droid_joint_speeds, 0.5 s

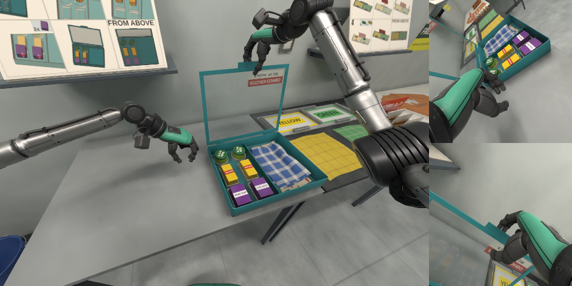R joints 85 23 -37 72 46 -72 10, 717 -131 362, 35 12 -93, 88 30 37, 50, tips 15 14 124, 23 79 125, 6 79 125, -10 41 66, -21 39 59. L joints 84 54 -79 105 97 -57 -25, 495 105 116, 0 0 -100, -33 95 0, 23, tips 15 -28 124, 24 -66 125, 6 -66 125, -10 -40 66, -21 -39 59. Torso joints 229. Base. Head 0 33. Camera 151 0 488, 75 0 -66, 0 -100 0

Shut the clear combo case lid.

[-0.48, 0.48, 0.35, 0.88, 0.37, -0.06, -0.01, 0.48, 0.000, 0.000, 0.000, 0.000, 0.000, 0.000, 0.000, 0.000, 0.000, 0.000, 0.000, 0.000, 0.000, 0.000, 0.000, 0.00, 0.00, 0.00, 0.00, 0.00, 0.00, 0.00, 0.76, 0.000, 0.000, 0.000, 0.000, 0.000, 0.000, 0.000, 0.000, 0.000, 0.000, 0.000, 0.000, 0.000, 0.000, 0.000, 0.000, 0.000, 0.000, 0.000, 0.00, 0.00]
